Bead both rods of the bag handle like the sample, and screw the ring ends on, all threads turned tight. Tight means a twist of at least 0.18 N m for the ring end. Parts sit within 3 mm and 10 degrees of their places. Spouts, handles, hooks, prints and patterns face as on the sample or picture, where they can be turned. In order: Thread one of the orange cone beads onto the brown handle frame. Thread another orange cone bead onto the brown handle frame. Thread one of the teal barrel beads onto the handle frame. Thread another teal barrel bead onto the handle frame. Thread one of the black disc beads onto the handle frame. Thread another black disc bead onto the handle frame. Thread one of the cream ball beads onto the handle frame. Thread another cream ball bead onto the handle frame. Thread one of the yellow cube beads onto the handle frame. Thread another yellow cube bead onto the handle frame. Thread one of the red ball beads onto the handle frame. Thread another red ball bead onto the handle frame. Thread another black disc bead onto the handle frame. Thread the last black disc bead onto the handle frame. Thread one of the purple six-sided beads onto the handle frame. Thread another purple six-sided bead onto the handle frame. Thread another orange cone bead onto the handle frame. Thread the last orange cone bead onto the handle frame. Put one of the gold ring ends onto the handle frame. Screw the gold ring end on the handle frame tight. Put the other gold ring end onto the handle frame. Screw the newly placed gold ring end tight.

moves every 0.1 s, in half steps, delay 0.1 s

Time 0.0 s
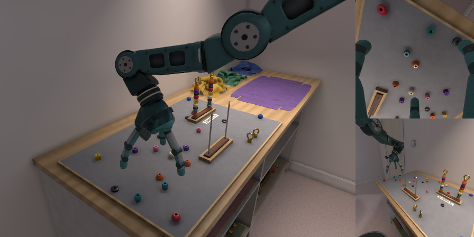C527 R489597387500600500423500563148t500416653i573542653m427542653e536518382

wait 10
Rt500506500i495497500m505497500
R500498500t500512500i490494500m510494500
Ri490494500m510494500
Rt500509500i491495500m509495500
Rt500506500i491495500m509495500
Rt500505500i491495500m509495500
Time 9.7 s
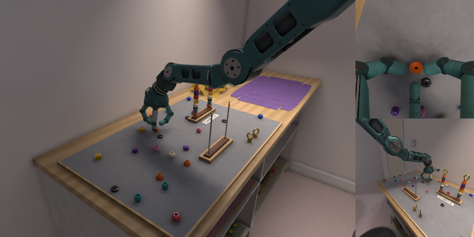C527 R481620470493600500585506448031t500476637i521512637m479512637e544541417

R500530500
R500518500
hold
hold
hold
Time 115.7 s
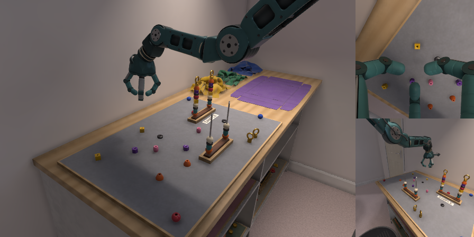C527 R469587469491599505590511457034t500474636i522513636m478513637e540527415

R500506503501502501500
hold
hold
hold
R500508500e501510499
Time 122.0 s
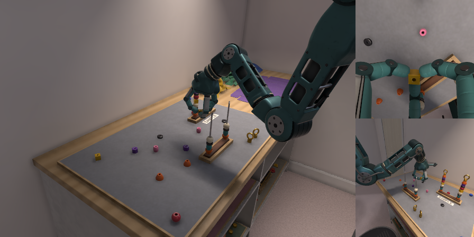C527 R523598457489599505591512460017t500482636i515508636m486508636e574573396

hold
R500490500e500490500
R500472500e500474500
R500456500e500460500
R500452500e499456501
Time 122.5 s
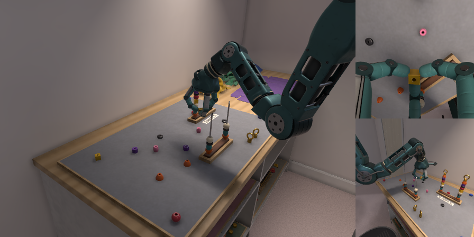C527 R523594457489599505591512460017t500482636i515508636m485508636e574569396

R500454500e499456501
R500464500e503458497
hold
hold
hold
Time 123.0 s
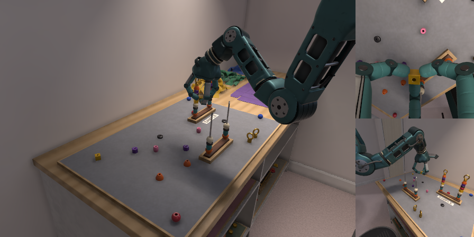C527 R523586457489599505591512460017t500482636i515508636m485508636e574561396

hold
hold
R510486496
R526472493
R556460485
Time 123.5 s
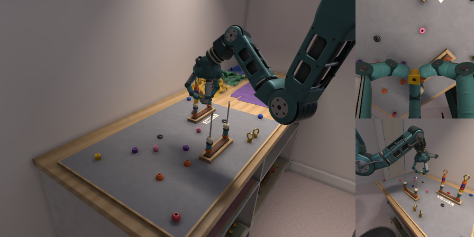C527 R526583456489599505591512460017t500482636i515508636m485508636e574561396

R582454478500498500500
R594456476
R588464478i497497498m503498498
R559488485i496496497m504497497
R529508493499498499500i496496497m504497497
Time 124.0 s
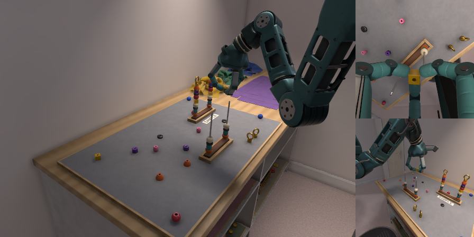C527 R546574451488599506591513461017t500482636i515508636m486508636e580562393

R509512498i496496497
Ri498497498m502498499
Ri498497498m502498499
Ri498497498m502498499
R500502500i497497498
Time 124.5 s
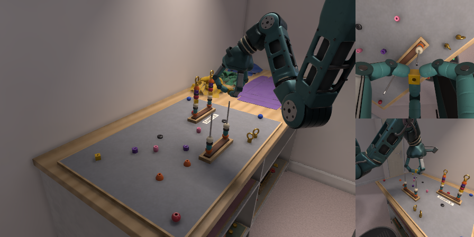C527 R547576451489599505591512461017t500482636i515508636m486508636e581562392

R500514503500496500500
R500526503500492500500
R501528501i497497498
R500522500500496500500i497497498m502498498
R500518500i497497498m502498498
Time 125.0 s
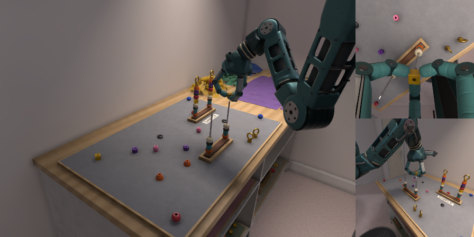C527 R547581451489599504593512465017t500482636i515508636m486508636e582563389

R499516499500500500500i497497498
R500516500i497497498
R500520500i497497498
R500530500i497497498m502498499
R500544500i497497498m502498499
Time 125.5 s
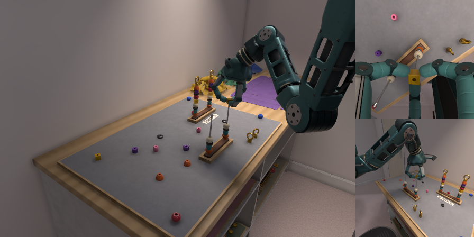C527 R547586451489599504593512465017t500482636i515508636m485508636e582563387

R500562500i497497498m502498499
R500572500i497497498
R500568497i497497498
R500552500i497497498m503498498
R500528500i497496498m503498498
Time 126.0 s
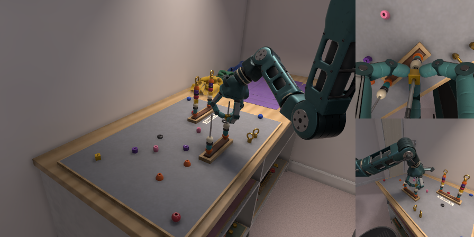C527 R547601451489599504593512465018t500482636i515508636m485508636e583564381

R500508500i497496498m503498498
Ri497496498m503498498
Ri497496497
R500500500i498497498m502498499
Rt500501500i499499500m501499500
Rt500499500i501500500m499500500
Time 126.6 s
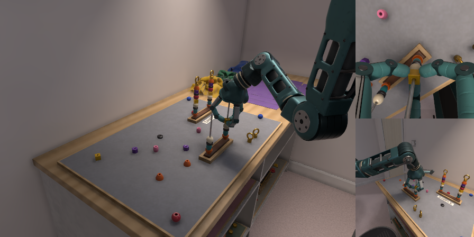C527 R547603451489599504593512465017t500482636i514508636m485508636e584564380

Rt500498500i501501500m499501500
Rt500498500i502501500m498501500
Rt500497500i502501500m498501500
Rt500495500i505503500m495503500
Rt500495500i506503500m494503500
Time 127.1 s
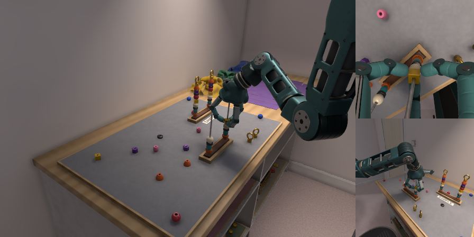C527 R547604451489599504593512465023t500479637i517510637m483510637e584564380

Rt500496500
hold
hold
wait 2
R500498500
R500496500
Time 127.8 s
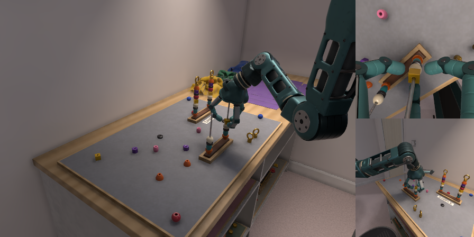C527 R547604451489599504593512465035t500474637i522513637m478513637e584564380

R499484501
R494472502500498500500
R470470508500494500500
R441476515501492499500
R415478522500488497500
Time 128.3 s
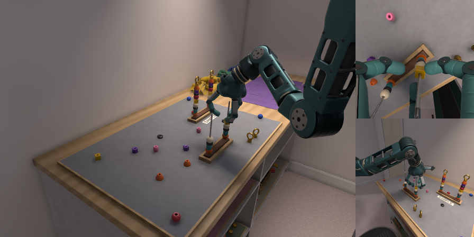C527 R541598453489599504594512468035t500474637i522513637m478513637e582563385

R399476528502486496500
R392476532502486496500
R391478530501486499500
R392478526501484499500
R393476520501484499500
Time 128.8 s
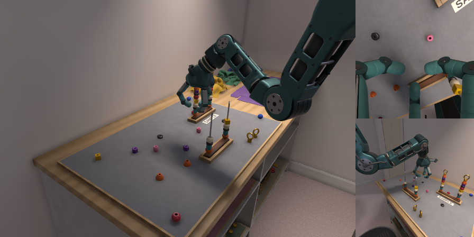C527 R516593460492600504597509479035t500474637i522513637m478513637e572560399

R389476513501484499500
R389476505503486497500
R390476491503486497500
R391474479501486499500
R394474465501484499500
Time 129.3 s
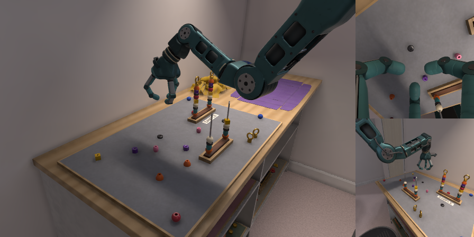C527 R485586460494600504600506494035t500474637i522513637m478513637e550548411

R399474456501484499500
R407476443503484497500
R410476435503486497500
R415478428501486499500
R420478424501486499500
